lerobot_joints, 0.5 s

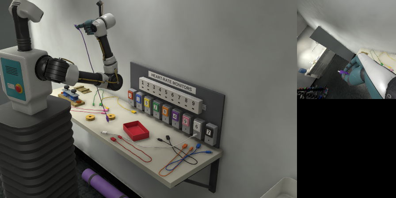R joints 61 16 131 93 -101 107, 355 -24 1466, -40 89 -22, 90 35 -25, 0, tips 16 38 124, 16 58 125, 7 45 63, -10 43 56, -22 41 51. Torso joints 445. Base. Camera -1004 -1273 1829, 79 46 -41, 51 -86 1
{"j1.pos": 61.1, "j2.pos": 16.2, "j3.pos": 130.8, "j4.pos": 93.2, "j5.pos": -100.8, "j6.pos": 107.2, "grip.pos": 0, "thumb_x.pos": 15.7, "thumb_y.pos": 37.5, "thumb_z.pos": 123.7, "index_x.pos": 15.9, "index_y.pos": 57.6, "index_z.pos": 125.0, "middle_x.pos": 6.8, "middle_y.pos": 44.7, "middle_z.pos": 63.0, "ring_x.pos": -9.9, "ring_y.pos": 43.2, "ring_z.pos": 55.7, "little_x.pos": -21.8, "little_y.pos": 41.5, "little_z.pos": 51.0, "t1.pos": 444.6, "forward.pos": 0.0, "left.pos": 0.0, "turn_left.pos": 0.0}

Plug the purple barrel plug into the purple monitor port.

{"j1.pos": 59.1, "j2.pos": 15.5, "j3.pos": 130.8, "j4.pos": 94.3, "j5.pos": -101.8, "j6.pos": 108.0, "grip.pos": 0, "thumb_x.pos": 20.9, "thumb_y.pos": 66.5, "thumb_z.pos": 109.7, "index_x.pos": 22.3, "index_y.pos": 28.5, "index_z.pos": 110.1, "middle_x.pos": 6.7, "middle_y.pos": 44.3, "middle_z.pos": 63.2, "ring_x.pos": -10.0, "ring_y.pos": 43.5, "ring_z.pos": 55.4, "little_x.pos": -21.3, "little_y.pos": 41.1, "little_z.pos": 51.4, "t1.pos": 444.6, "forward.pos": 0.0, "left.pos": 0.0, "turn_left.pos": 0.0}
